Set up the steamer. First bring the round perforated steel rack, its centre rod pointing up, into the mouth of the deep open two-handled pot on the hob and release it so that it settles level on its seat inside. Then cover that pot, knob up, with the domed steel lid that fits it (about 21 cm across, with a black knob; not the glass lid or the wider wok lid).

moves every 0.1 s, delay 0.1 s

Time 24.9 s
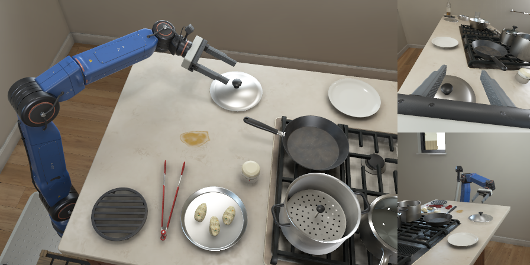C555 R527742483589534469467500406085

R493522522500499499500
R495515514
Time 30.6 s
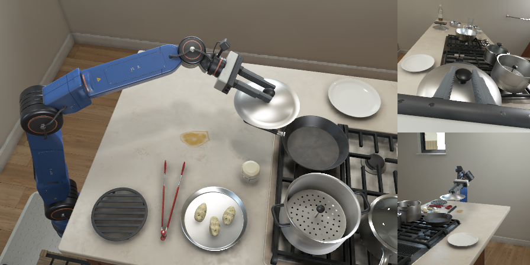C555 R557715430589534470468500405038

R517497442
R517497442
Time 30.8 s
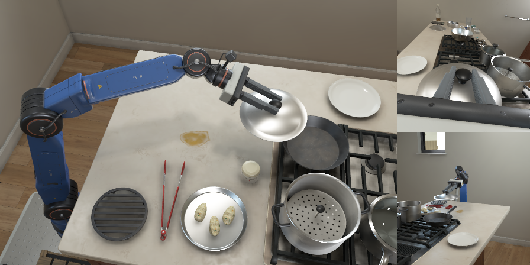C555 R561715418589534470468500405038

R516497442
R516498441
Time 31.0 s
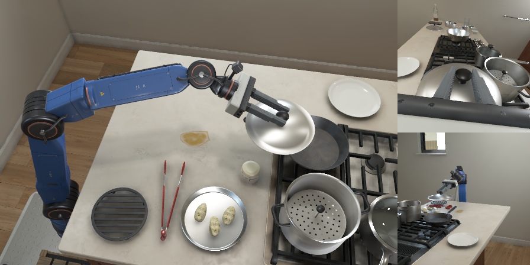C555 R564715407589534470468500405038

R516498442
R517498442
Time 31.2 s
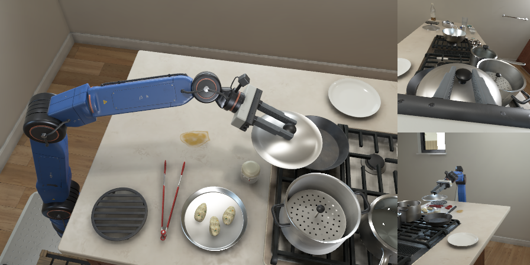C555 R568715395589534470468500405038

R517500442
R517500442
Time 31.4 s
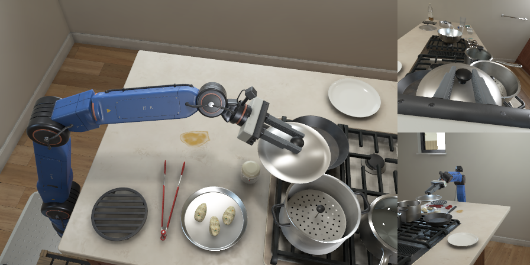C555 R572716383589534470468500405038

R516500442
R516501444
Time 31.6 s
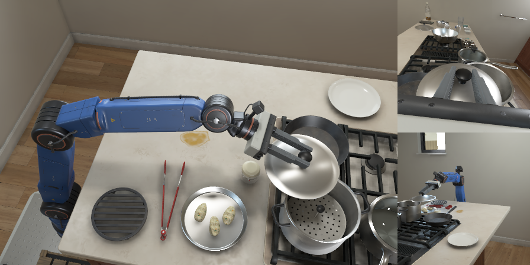C555 R576716372589534470468500405038

R515501448
R513501456
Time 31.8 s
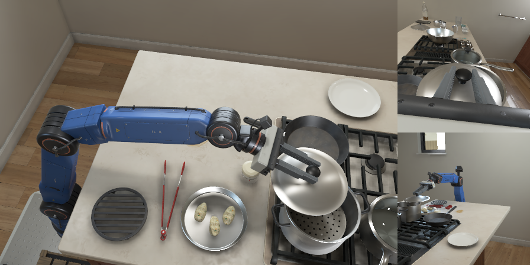C555 R579717361589534470468500405038

R509500465
R505499476
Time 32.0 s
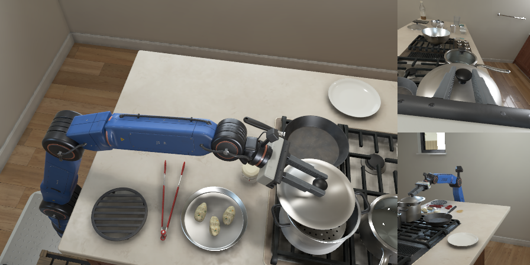C555 R582718352589534470468500405038

R503499485
R501498492
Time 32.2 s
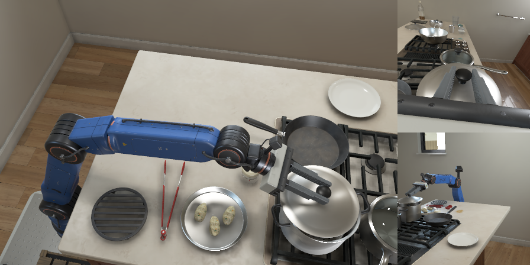C555 R584718348589534470468500405038

hold
hold
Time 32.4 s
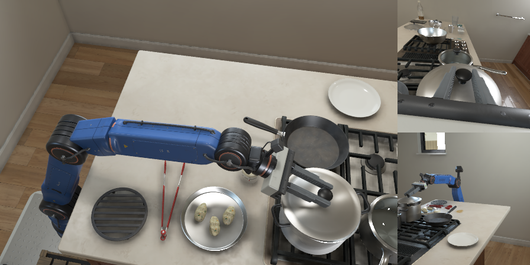C555 R584718347589533469468500405038

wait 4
R498497501
hold
